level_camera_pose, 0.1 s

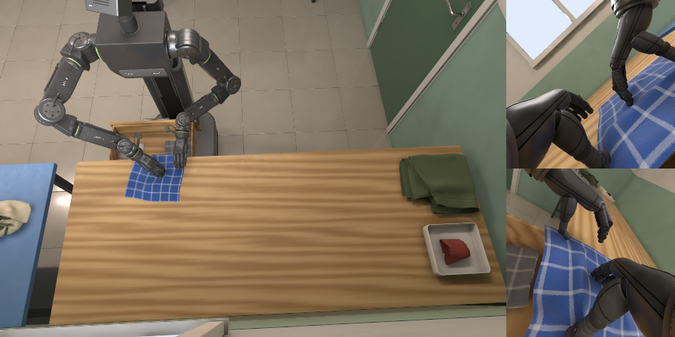R -465 1426 593, 2 100 -1, 88 -2 -47, 81, tips 13 -7 103, 18 89 104, 4 88 106, -11 88 102, -24 86 87. L -350 1406 609, -3 82 -57, 3 57 82, 60, tips 13 -2 102, 18 -75 105, 3 -74 105, -11 -75 102, -23 -75 92. Base. Camera 2217, 0 92 38, 100 0 0
R384856398502600499588498453081t500500500i500500500m500500500r500500500l500500500 L413852402497582443503557582060t500500500i500500500m500500500r500500500l500500500 B500500500

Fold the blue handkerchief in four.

R383855398502600499587498451076t498502499i500499501m501493501r500501500l500501500 L413851402497582443503557582068t500508499m500499500l500499500
